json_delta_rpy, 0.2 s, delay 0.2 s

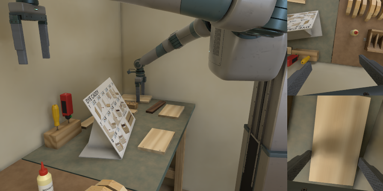R 465 -787 35, -1 -8 -100, -18 -98 8, 128. L 738 89 442, 0 0 -100, 0 100 0, 128. Base. Camera 318 790 538, 7 -95 -30, -100 -8 0

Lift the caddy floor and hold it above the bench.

{"right": {"position": {"x": 0.0, "y": -2.3, "z": -1.3}}}
